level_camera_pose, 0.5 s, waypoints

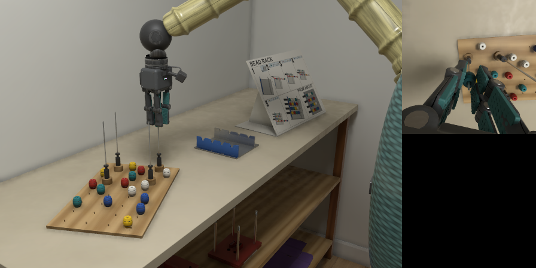R -120 370 1198, 0 100 -1, -50 0 -86, 18. Base. Camera 541, 0 33 94, 100 -1 0
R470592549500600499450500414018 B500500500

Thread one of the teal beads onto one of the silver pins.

R470607550499600499450499414036
